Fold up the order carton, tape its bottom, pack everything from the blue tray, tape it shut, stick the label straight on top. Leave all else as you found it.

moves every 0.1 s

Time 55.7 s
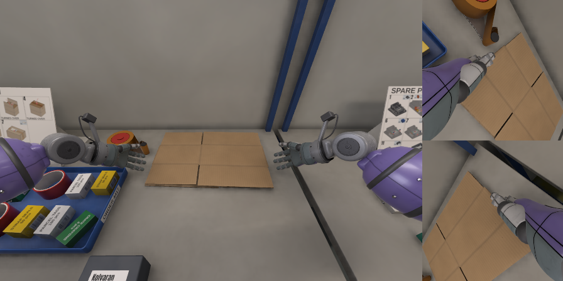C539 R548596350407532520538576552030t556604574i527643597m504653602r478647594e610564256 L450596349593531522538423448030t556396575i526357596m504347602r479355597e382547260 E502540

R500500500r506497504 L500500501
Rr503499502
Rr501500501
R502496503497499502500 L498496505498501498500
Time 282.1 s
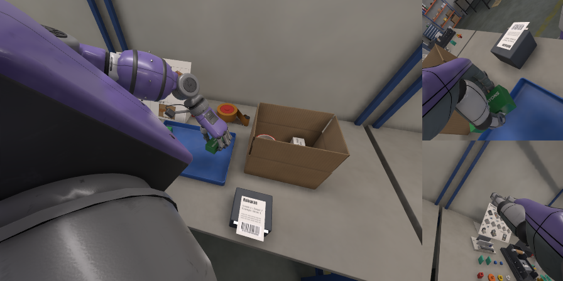C547 R644566230533587537557450565030t555604574i526644597m504653602r482647595e578517134 L504610350508599511420499559036t516480624i521430625m504430625r488430622e424530333 E551548

L527456521500493500500
L533459517500493500500
L537463513500492500500t499486498r500503499
L543466508500492499500
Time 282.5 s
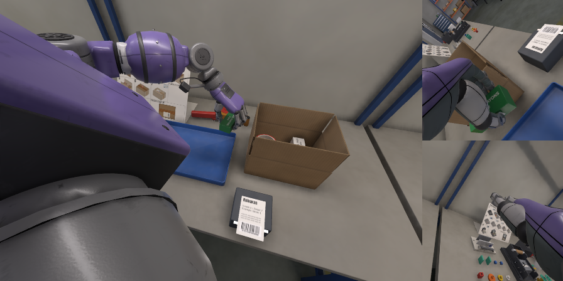C547 R644566230533587537557450565030t555604574i526644597m504653602r482647595e578518134 L517593358506599512414499550036t516480624i521430625m504430625r488431622e429536336 E551548

L547469504500492499500e533519514
L550475499500492500500
L550481494501492500500
L552489488500492500500
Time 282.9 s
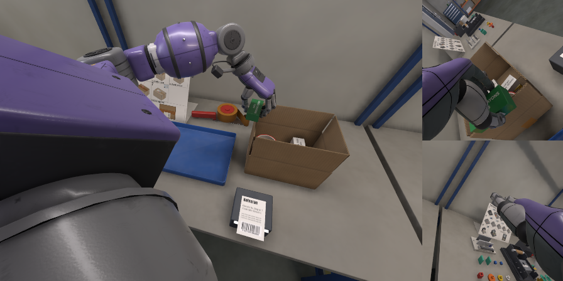C547 R645566230533587537557450565030t555604574i526644597m504653602r482647595e578518134 L538582358505599512408500540036t516480625i521430625m504430625r488431622e446544342 E551548

L553492485500493500500
L551498482500494500500
L550503478501495499500
L549508475501495499500
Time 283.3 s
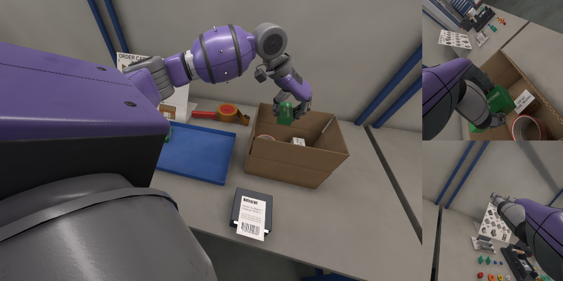C547 R645566230533587537557450565030t555604574i526644597m504653602r482647595e578518134 L561581350503599513405499531036t516480625i521430625m504430625r488431622e466549344 E551548

L545510476500496499500
L529507484
hold
hold
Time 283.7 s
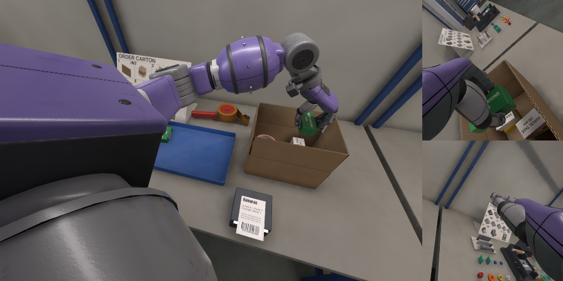C547 R644566230533587537557450565030t555604574i526644597m504653602r482647595e578518134 L573584343503599513404500527036t516480625i521430625m504430625r488431622e477552343 E551548

hold
hold
Lt498486497
L500508499
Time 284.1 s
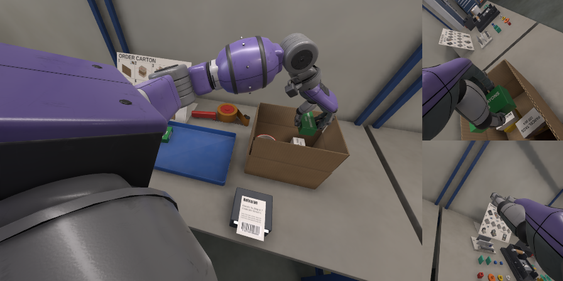C547 R645566230533587537557450565030t555604574i526644597m504653602r482647595e578518134 L573584343504599513404500527036t516480625i521430625m504430625r488431622e477553343 E551548

L500522499
L500535499
L500540499e496513496
L500544500e496513495
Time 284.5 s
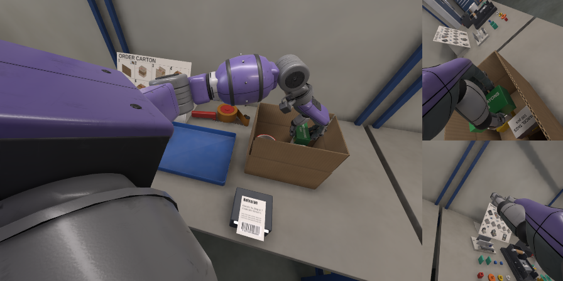C547 R645566230533587537557450565030t555604574i526644597m504653602r482647595e578518134 L573597343504599513404500528036t515480625i521430625m504430625r488430622e476557341 E551548

L499546500
L499546500
L500541499
L501531500
